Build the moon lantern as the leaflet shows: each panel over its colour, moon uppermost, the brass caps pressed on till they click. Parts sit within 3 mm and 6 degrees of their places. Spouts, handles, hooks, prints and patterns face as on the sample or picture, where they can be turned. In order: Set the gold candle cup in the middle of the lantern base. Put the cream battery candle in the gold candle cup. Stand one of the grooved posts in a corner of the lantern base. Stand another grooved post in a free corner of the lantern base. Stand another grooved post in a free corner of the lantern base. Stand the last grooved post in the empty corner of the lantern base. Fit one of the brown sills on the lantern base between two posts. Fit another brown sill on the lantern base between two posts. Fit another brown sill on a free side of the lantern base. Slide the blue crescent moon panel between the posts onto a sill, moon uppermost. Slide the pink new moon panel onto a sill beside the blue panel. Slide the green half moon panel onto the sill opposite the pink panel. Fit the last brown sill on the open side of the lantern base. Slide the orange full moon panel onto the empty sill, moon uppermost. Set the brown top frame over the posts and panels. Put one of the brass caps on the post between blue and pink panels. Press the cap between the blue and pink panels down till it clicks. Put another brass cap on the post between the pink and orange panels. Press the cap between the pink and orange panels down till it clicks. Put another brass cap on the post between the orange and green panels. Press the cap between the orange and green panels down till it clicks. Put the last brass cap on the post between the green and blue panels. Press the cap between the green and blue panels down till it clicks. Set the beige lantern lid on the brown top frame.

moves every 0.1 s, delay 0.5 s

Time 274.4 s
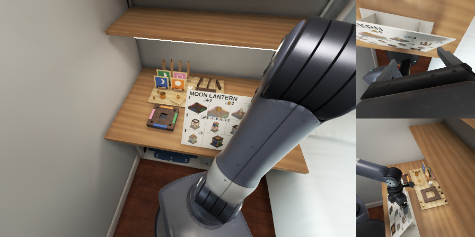C553 R590612352500600500596500527110e542527289

hold
B500500496
B501500484
B503499469
R500500500 B505499455
B506498444
B506498435
B506498431
B506498429
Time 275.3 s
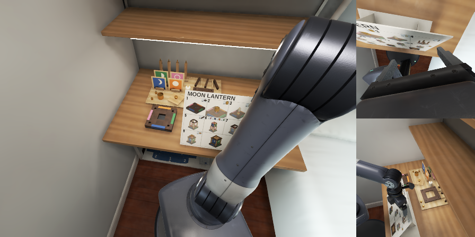C553 R590612352500600500596500527110e542527289

B506498433
B506499440
B505499450
B503499463
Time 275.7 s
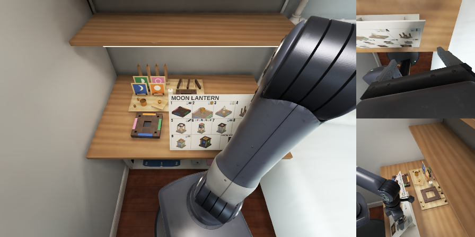C553 R590612352500600500596500527110e542527289

B502499478
B501500492
hold
hold
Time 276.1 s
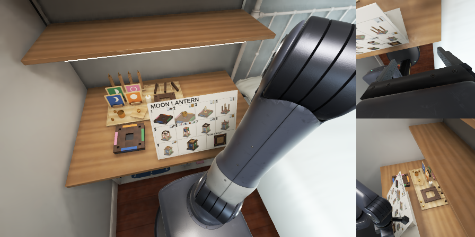C553 R590612352500600500596500527110e542527289

hold
R492499502500500500460
R482498504501500500460
R470497505502500500460
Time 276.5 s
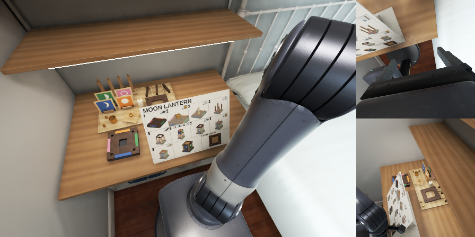C553 R590612352500600500596500527110e542527289

R461496506502500501460
R454496507502500501468
R451497507503500501500
R448497507503500501500
